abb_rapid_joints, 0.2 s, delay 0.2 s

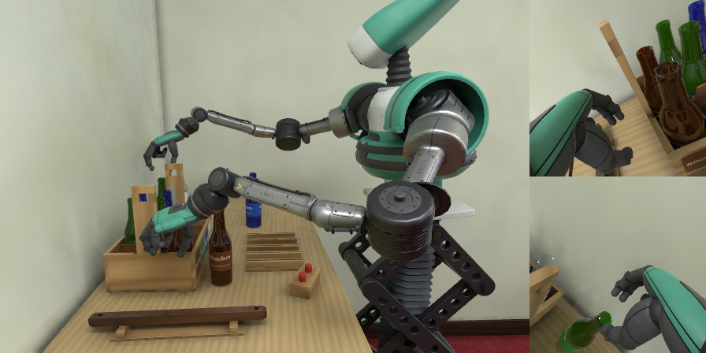R joints 73 31 -44 60 52 -60 4, 729 -242 1019, 17 4 -99, 96 21 17, 42, tips 15 18 124, 24 75 125, 6 75 125, -10 40 66, -22 39 60. L joints 49 49 -50 99 36 -52 50, 611 192 914, 21 -19 -96, -98 -1 -21, 42, tips 15 -18 124, 24 -75 125, 6 -75 126, -10 -40 66, -21 -39 60. Torso joints 276. Base. Camera 418 922 1238, -3 -98 -21, -100 4 -1
T_ROB_R: MoveAbsJ [72.6,30.5,-44.0,60.1,51.9,-60.2,4.1], vmax, fine, tool0;
T_ROB_R: g_MoveTo 41.7;
T_ROB_R: Set_thumb [14.6,18.3,124.0];
T_ROB_R: Set_index [24.0,75.0,124.9];
T_ROB_R: Set_middle [5.9,74.9,124.9];
T_ROB_R: Set_ring [-10.0,40.2,65.9];
T_ROB_R: Set_little [-21.6,39.3,59.7];
T_ROB_L: MoveAbsJ [49.0,48.5,-50.0,98.7,35.5,-52.3,49.5], vmax, fine, tool0;
T_ROB_L: g_MoveTo 42.1;
T_ROB_L: Set_thumb [14.5,-18.1,124.0];
T_ROB_L: Set_index [24.0,-75.0,125.1];
T_ROB_L: Set_middle [5.9,-75.3,125.5];
T_ROB_L: Set_ring [-9.9,-39.9,66.1];
T_ROB_L: Set_little [-21.2,-39.3,59.8];
Set_torso [275.7];
Set_base [0.0,0.0,0.0];

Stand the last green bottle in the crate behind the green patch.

T_ROB_R: MoveAbsJ [72.0,30.7,-44.0,60.1,51.7,-59.5,4.0], vmax, fine, tool0;
T_ROB_R: g_MoveTo 41.8;
T_ROB_R: Set_thumb [14.7,18.1,124.0];
T_ROB_R: Set_middle [5.8,75.0,124.8];
T_ROB_R: Set_ring [-10.0,40.2,65.2];
T_ROB_R: Set_little [-20.9,39.4,59.1];
T_ROB_L: g_MoveTo 42.3;
T_ROB_L: Set_thumb [14.6,-18.4,124.0];
T_ROB_L: Set_middle [5.9,-75.3,125.6];
T_ROB_L: Set_ring [-10.0,-40.2,65.9];
T_ROB_L: Set_little [-21.5,-39.2,59.1];
Set_base [0.0,-0.1,0.0];
